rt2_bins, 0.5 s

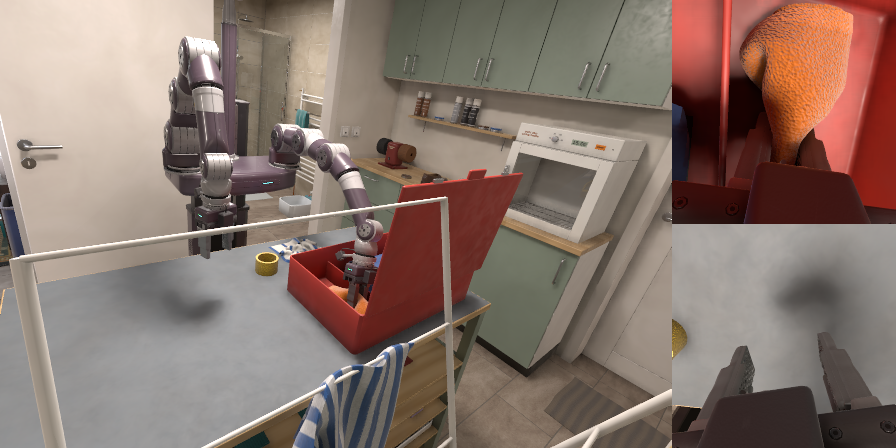R 423 -215 1014, 0 0 -100, 34 -94 0, 60. L 658 105 874, 24 -26 -94, -5 -97 26, 24. Base. Camera 1227 -504 1462, -70 60 -38, 60 79 13

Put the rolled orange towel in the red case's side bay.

0 128 128 128 128 128 128 91 128 126 127 133 128 129 158 128 128 128
